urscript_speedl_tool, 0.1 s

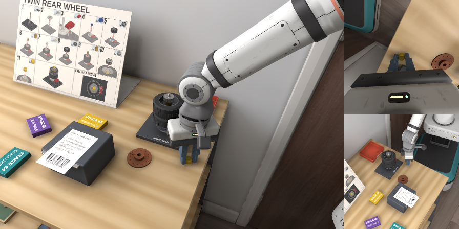R 64 477 409, 0 100 0, -97 0 -22, 19. Camera 492, 3 63 77, 100 -4 0

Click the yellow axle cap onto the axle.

speedl(in_tool([-0.022, 0.009, -0.117, 0.00, 0.00, -0.35]), a=5)
rq_move(254)
